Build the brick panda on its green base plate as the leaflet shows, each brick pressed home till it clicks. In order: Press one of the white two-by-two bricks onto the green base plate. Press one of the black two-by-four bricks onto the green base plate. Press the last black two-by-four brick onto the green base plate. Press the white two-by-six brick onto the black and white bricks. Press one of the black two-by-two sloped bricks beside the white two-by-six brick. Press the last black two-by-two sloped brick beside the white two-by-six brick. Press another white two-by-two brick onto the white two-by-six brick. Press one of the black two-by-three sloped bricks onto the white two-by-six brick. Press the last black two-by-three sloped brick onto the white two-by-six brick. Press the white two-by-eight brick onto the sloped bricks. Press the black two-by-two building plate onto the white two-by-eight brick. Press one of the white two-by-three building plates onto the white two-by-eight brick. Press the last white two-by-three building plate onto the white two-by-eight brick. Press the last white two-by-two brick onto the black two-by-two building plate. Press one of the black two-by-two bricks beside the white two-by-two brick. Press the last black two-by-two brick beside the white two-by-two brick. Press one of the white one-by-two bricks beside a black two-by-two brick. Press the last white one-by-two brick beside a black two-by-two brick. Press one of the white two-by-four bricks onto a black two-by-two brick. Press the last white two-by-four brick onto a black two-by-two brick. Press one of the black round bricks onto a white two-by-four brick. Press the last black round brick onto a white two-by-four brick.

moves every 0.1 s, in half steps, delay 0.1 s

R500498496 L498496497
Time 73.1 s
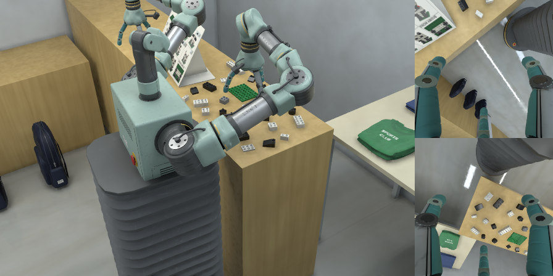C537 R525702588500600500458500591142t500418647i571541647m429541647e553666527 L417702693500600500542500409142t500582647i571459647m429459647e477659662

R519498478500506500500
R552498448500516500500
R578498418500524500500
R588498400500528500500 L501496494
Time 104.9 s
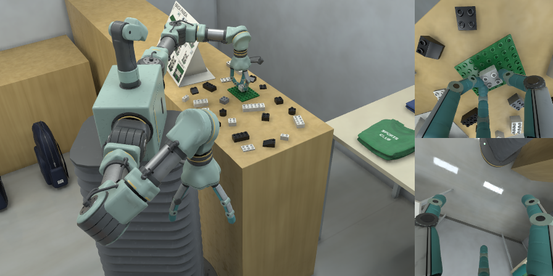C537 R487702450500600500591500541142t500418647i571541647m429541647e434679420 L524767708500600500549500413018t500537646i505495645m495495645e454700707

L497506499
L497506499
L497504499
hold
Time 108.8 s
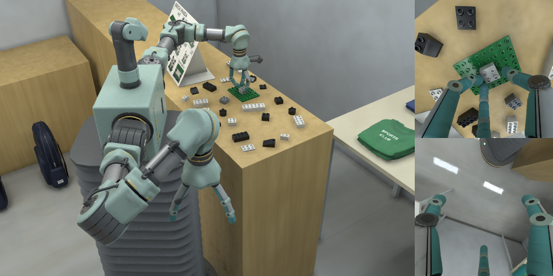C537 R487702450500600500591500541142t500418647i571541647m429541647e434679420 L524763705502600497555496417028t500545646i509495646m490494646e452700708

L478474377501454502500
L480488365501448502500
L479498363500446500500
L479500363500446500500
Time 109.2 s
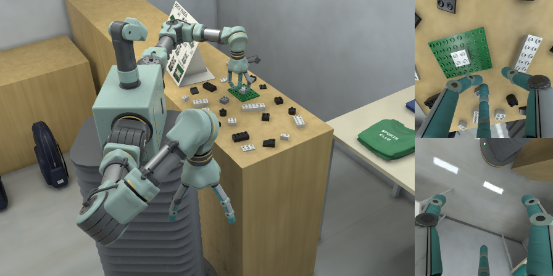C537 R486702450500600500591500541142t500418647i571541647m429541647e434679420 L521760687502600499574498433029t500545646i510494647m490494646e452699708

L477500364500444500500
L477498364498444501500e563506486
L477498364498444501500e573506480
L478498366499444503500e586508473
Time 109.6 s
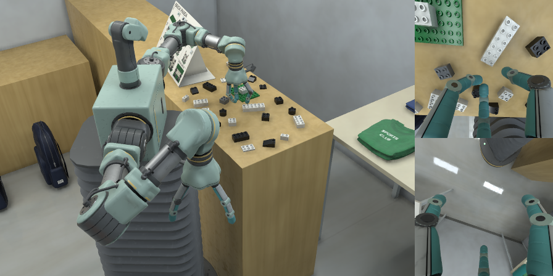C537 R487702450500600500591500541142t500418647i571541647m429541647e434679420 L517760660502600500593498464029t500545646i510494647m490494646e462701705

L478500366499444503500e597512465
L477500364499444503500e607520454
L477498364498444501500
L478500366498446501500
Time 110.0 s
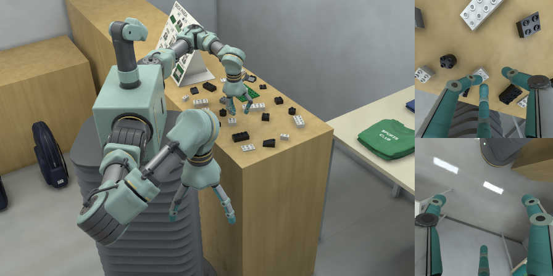C537 R487702450500600500591500541142t500418647i571541647m429541647e434679420 L514760640501600501600499491029t500545646i510494647m490494646e474702701

L479502375498448501500
L481506387498454501500
L484514413498464501500
L489520440498474501500
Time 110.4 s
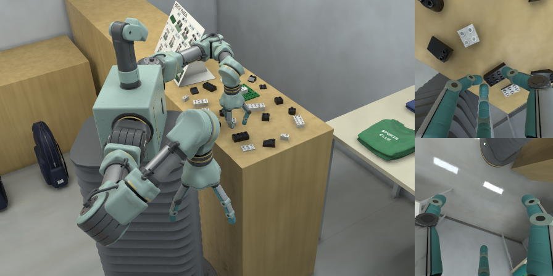C537 R487702450500600500591500541142t500418647i571541647m429541647e434679420 L511761619500600501598499521029t500545646i510494647m490494646e494708689

L492518470498484501500
hold
L497502499
hold
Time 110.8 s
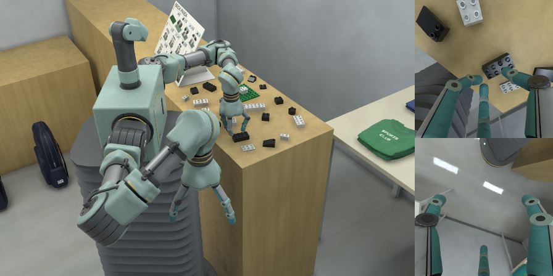C537 R487702450500600500591500541142t500418647i571541647m429541647e434679420 L510764613500600500595500530029t500545646i510494647m490494646e500712682

hold
hold
hold
L499498503
hold
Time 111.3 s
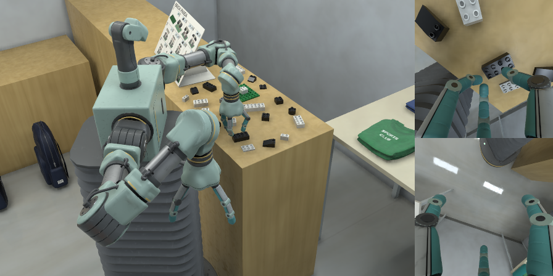C537 R487702450500600500591500541142t500418647i571541647m429541647e434679420 L510764613500600500596500530029t500545646i510494647m490494646e500712682

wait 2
Lt500513500i502499500m498499500
Lt500516500
Lt500514500
Lt500509500i501500500
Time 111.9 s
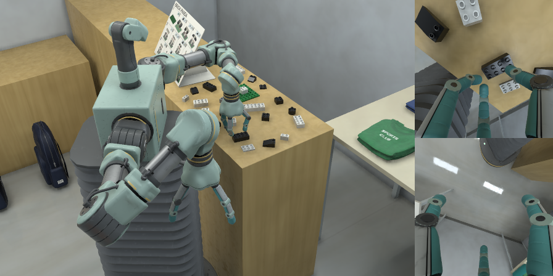C537 R487702450500600500591500541142t500418647i571541647m429541647e434679420 L510764613500600500596500530040t500558647i511493647m489494646e500712682

Lt500507500
Lt500506500
Lt500506500
Lt500505500
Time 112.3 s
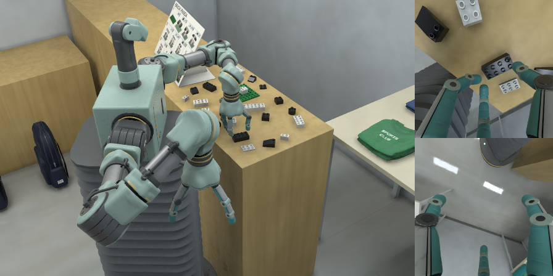C537 R487702450500600500591500541142t500418647i571541647m429541647e434679420 L510764613500600500596500530046t500566647i512493647m488493646e500712682

Lt500505500
Lt500505500
Lt500505500
Lt500505500
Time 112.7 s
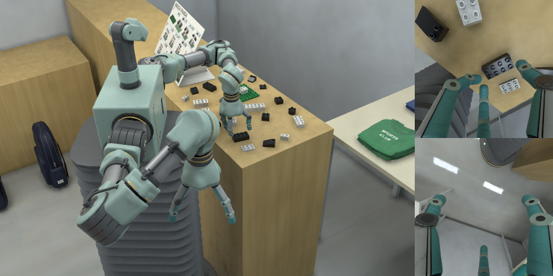C537 R487702450500600500591500541142t500418647i571541647m429541647e434679420 L510764613500600500596500530050t500572647i512493647m488493646e500712682

Lt500504500
L499500503t500503500
L497512504
L497526504
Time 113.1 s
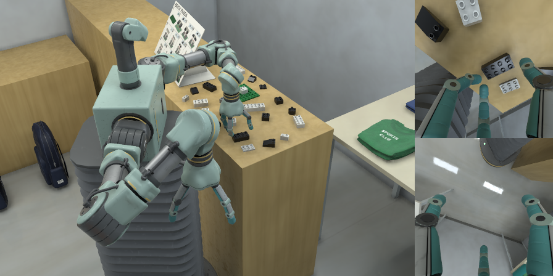C537 R487702450500600500591500541142t500418647i571541647m429541647e434679420 L510765613500600500596500530054t500578647i512493647m488493646e500712682

L496536505
L497534504
L496522502
L498510501
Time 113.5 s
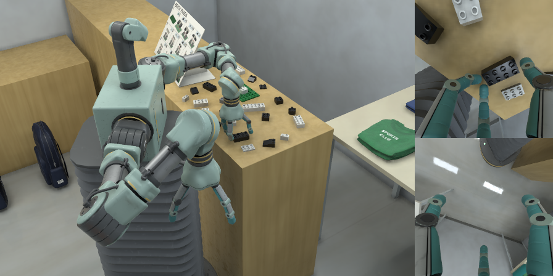C537 R487702450500600500591500541142t500418647i571541647m429541647e434679420 L510770614500600500596500530054t500579647i512493647m488493646e499715683

hold
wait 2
Lt500489500i499501500m501501500
Lt500477500
Lt500478500
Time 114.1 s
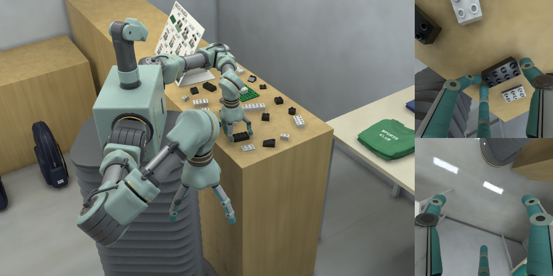C537 R487702450500600500591500541142t500418647i571541647m429541647e434679420 L510771613500600500596500530050t500572647i511494647m489494646e498716683

Lt500489500i492505496m507505496
Lt500480500i479516484m521516485
Lt500469498i469523472m531522472
Lt500461496i473521475m527520475
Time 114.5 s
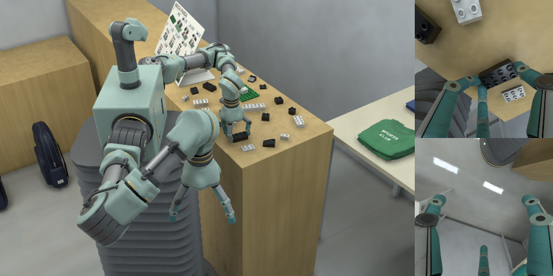C537 R487702450500600500591500541142t500418647i571541647m429541647e434679420 L510771613500600500596500530042t500566646i506492645m493492645e498716683

L497494504i473519475m526519475
L500470512t500462497
L501446527500498500500t500463497i474520475
L506442561500496500500i474521475
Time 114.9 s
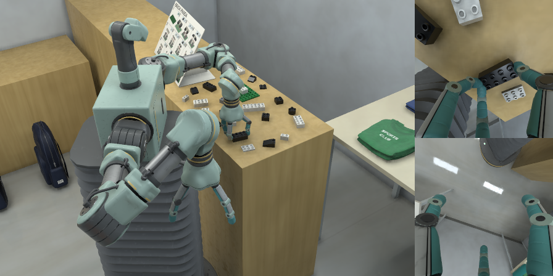C537 R487702450500600500591500541142t500418647i571541647m429541647e434679420 L510770614500600500596500530040t500565646i505492644m495492644e498715683

L510456593500492500500
L513476619500492500500
L513486627500490500500
L514492629502490499500
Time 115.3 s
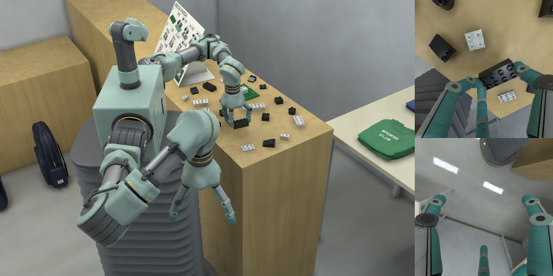C537 R487702450500600501591500541142t500418647i571541647m429541647e434679420 L512762627500600500594500533040t500565646i505492644m495492644e488708693

L516494628502490499500
L517494626502490499500
L515494626500490500500
L514492625500490500500
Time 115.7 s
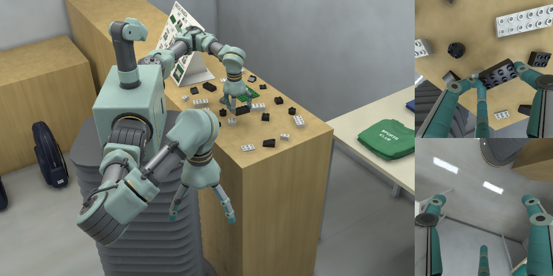C537 R486702450500600500591500541142t500418647i571541647m429541647e434679420 L515761649500600500592500538040t500565646i505492644m495492644e470704703

L512492626502490499500
L515492626502490499500
L514494625502490499500
L514498616502490499500
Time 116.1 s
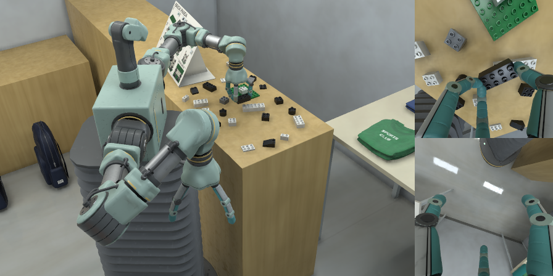C537 R486702450500600500591500541142t500418647i571541647m429541647e434679420 L518760670500600500590500544040t500565646i505492644m495492644e458701707

L510502602502492499500
L508510576502494499500
L504516553500496500500
L501514527
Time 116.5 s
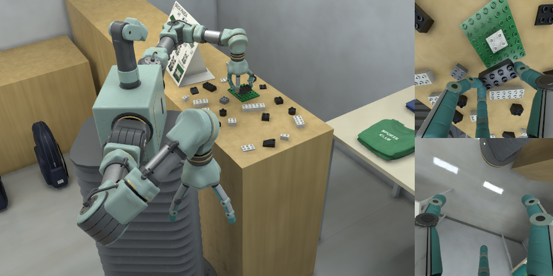C537 R487702450500600500591500541142t500418647i571541647m429541647e434679420 L520761688500600500588500548040t500565646i505492644m495492644e452700708

L500508512
L499500503502498499500
hold
hold
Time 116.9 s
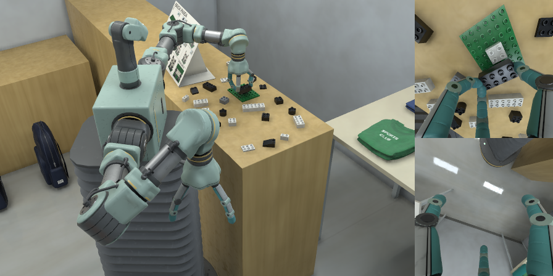C537 R487702450500600500591500541142t500418647i571541647m429541647e434679420 L521763692500600500587500549040t500565646i505492644m495492644e452700708

L501502497499500498500
L500508496497500499500
L500518496
L499526498
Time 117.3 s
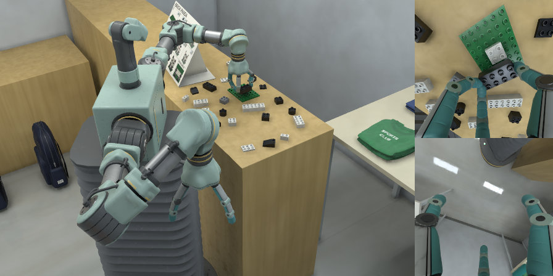C537 R487702450500600500591500541142t500418647i571541647m429541647e434679420 L521764691500600500587500550040t500565646i505492644m495492644e452700708

L498524501
L498518501
L498510501
L497508499
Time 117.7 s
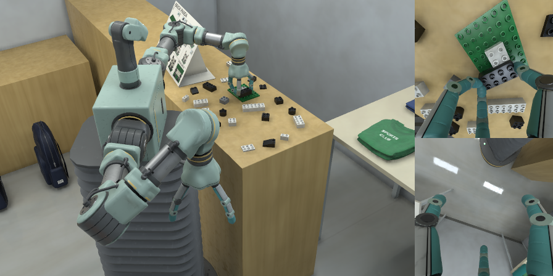C537 R487702450500600500591500541142t500418647i571541647m429541647e434679420 L521768692500600499587500550040t500565646i505492644m495492644e453701708

hold
hold
hold
L496506500497500504500
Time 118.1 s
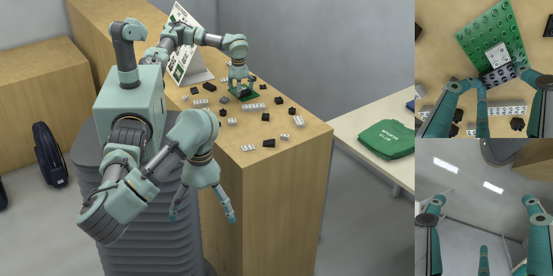C537 R486702450500600500591500541142t500418647i571541647m429541647e434679420 L521769691500600499587500550040t500565646i505492644m495492644e453701708

L496512500
L496518500497500506500
L496522500497500506500
L494528501496500509500
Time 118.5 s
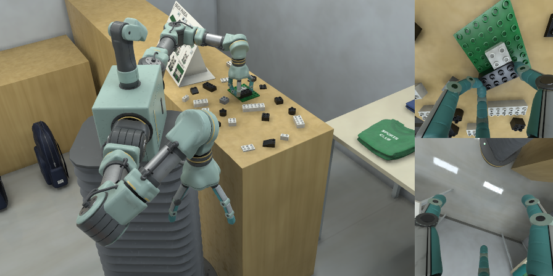C537 R486702450500600500591500541142t500418647i571541647m429541647e434679420 L521769691499600498587501550040t500565646i505492644m495492644e453701708

L494532501496500509500i474520475
L494530501496502509500
L494526501
L494514501499500503500
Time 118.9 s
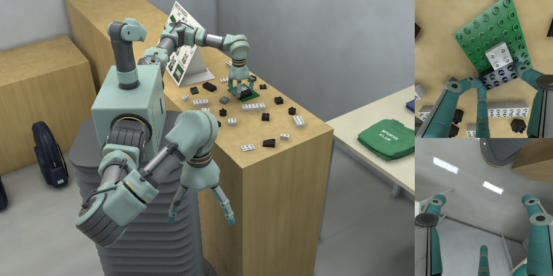C537 R486703449500600501591500541142t500418647i571541647m429541647e434679420 L521770691498600498587502549040t500566645i505493644m495493644e454702707

L495500498501500497500
L495498498
hold
L495500498498500501500
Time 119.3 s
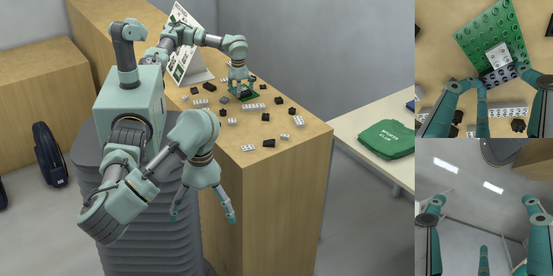C537 R487702450500600500591500541142t500418647i571541647m429541647e434679420 L521770691500600499587500549040t500566645i505493644m495493644e453701708

hold
hold
hold
Lt500499501i499505498m501505499
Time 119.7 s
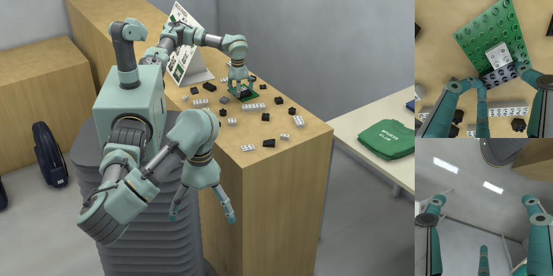C537 R486702450500600500591500541142t500418647i571541647m429541647e434679420 L520770691500600499587500549040t500566645i505493644m495493644e452701708

Lt500510499i507500503m493500503
Lt500511499i508501503m492500503
L498500501t500511498i507500503m493500503
Lt500508499
Lt500507499i501500500m499500500
